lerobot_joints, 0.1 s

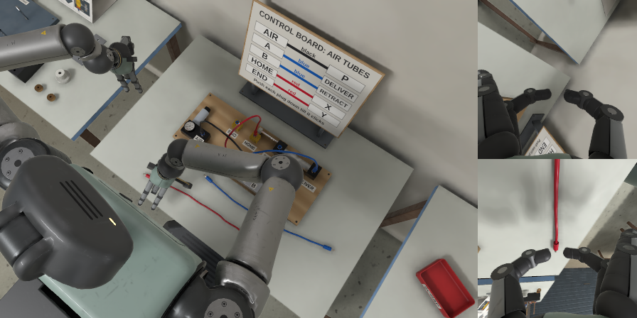R joints 72 -7 -111 101 -51 -16 -5, 233 198 53, -18 34 -92, -95 -29 8, 18, tips 0 -19 129, 23 99 132, 0 16 131, -23 102 129. L joints 92 86 -96 130 -75 -36 -17, 479 464 244, 50 28 -82, 68 46 57, 18, tips 0 19 129, 23 -100 131, 0 -16 130, -23 -102 129. Torso joints 877. Base. Camera 177 -206 1182, 23 19 -95, 60 -80 -1
{"right_j1.pos": 72.0, "right_j2.pos": -7.1, "right_j3.pos": -111.3, "right_j4.pos": 101.2, "right_j5.pos": -51.2, "right_j6.pos": -16.3, "right_j7.pos": -5.0, "right_grip.pos": 14, "right_thumb_x.pos": 0.0, "right_thumb_y.pos": -18.9, "right_thumb_z.pos": 128.8, "right_index_x.pos": 23.0, "right_index_y.pos": 99.1, "right_index_z.pos": 132.3, "right_middle_x.pos": 0.0, "right_middle_y.pos": 16.4, "right_middle_z.pos": 130.9, "right_ring_x.pos": -23.0, "right_ring_y.pos": 102.4, "right_ring_z.pos": 128.9, "left_j1.pos": 92.2, "left_j2.pos": 85.9, "left_j3.pos": -96.2, "left_j4.pos": 129.6, "left_j5.pos": -74.8, "left_j6.pos": -35.6, "left_j7.pos": -17.3, "left_grip.pos": 14, "left_thumb_x.pos": 0.0, "left_thumb_y.pos": 18.7, "left_thumb_z.pos": 129.1, "left_index_x.pos": 23.0, "left_index_y.pos": -100.5, "left_index_z.pos": 131.1, "left_middle_x.pos": 0.0, "left_middle_y.pos": -16.5, "left_middle_z.pos": 130.0, "left_ring_x.pos": -23.0, "left_ring_y.pos": -102.2, "left_ring_z.pos": 129.1, "t1.pos": 876.9, "forward.pos": 0.0, "left.pos": 0.0, "turn_left.pos": 0.0}

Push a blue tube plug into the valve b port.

{"right_j1.pos": 75.1, "right_j2.pos": -0.1, "right_j3.pos": -111.4, "right_j4.pos": 107.8, "right_j5.pos": -54.2, "right_j6.pos": -14.9, "right_j7.pos": -3.2, "right_grip.pos": 14, "right_thumb_x.pos": 0.0, "right_thumb_y.pos": -19.5, "right_thumb_z.pos": 128.9, "right_index_x.pos": 23.0, "right_index_y.pos": 102.3, "right_index_z.pos": 129.0, "right_middle_x.pos": 0.0, "right_middle_y.pos": 16.5, "right_middle_z.pos": 130.8, "right_ring_x.pos": -23.0, "right_ring_y.pos": 102.0, "right_ring_z.pos": 129.4, "left_j1.pos": 92.0, "left_j2.pos": 86.0, "left_j3.pos": -96.4, "left_j4.pos": 129.5, "left_j5.pos": -74.5, "left_j6.pos": -35.8, "left_j7.pos": -17.6, "left_grip.pos": 14, "left_thumb_x.pos": 0.0, "left_thumb_y.pos": 18.4, "left_thumb_z.pos": 128.3, "left_index_x.pos": 23.0, "left_index_y.pos": -103.1, "left_index_z.pos": 128.6, "left_middle_x.pos": 0.0, "left_middle_y.pos": -17.2, "left_middle_z.pos": 129.6, "left_ring_x.pos": -23.0, "left_ring_y.pos": -102.3, "left_ring_z.pos": 129.0, "t1.pos": 878.5, "forward.pos": 0.0, "left.pos": 0.0, "turn_left.pos": 0.0}
